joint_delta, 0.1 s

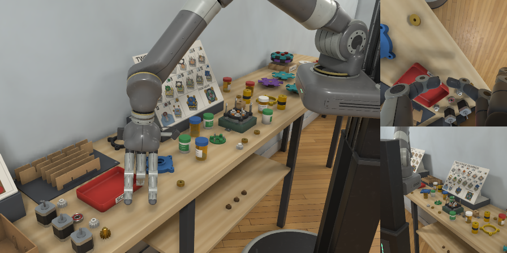R joints -31 54 0 86 -6 41 -90, 614 338 89, 7 9 -99, -28 96 6, 12, tips 0 -19 158, 30 123 159, 0 16 160, -30 122 160. Torso joints 892. Base. Camera 363 1117 647, 13 -89 -44, -99 -15 1

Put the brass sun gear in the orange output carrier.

R473560506393480534500499t500500500i500502498m500500500r500504496 B500500500
